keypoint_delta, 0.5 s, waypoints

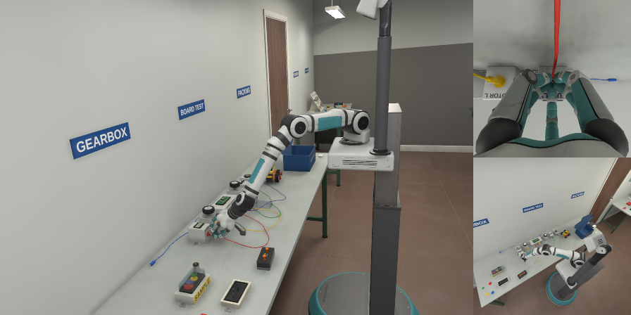R -174 796 1475, -65 71 26, -75 -57 -34, 4, tips 0 -12 146, 13 -2 146, 6 7 144, -5 6 143, -6 -5 143. Base. Camera 843, -2 28 96, 100 8 0

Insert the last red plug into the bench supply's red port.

R488497506496495499503500502t500506497i489501495m496496497r503497498l502504498 B500500500
